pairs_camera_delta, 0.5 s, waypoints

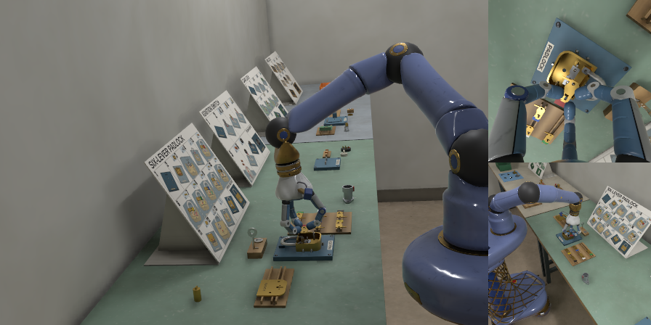R 145 167 1489, 23 94 23, -95 17 24, 19, tips 0 -18 133, 15 9 132, -15 9 132. Base. Camera 617, -10 -96 -27

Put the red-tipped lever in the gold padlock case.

position x=+2 y=+8 z=-20 rotation rx=-0.5 ry=+0.4 rz=-1.4 grip=-15 thumb thumb_x=+0 thumb_y=+3 thumb_z=-1 index index_x=-1 index_y=-2 index_z=-1 middle middle_x=+1 middle_y=-1 middle_z=-1 | base forward=+0 left=+0 turn_left=+0.0
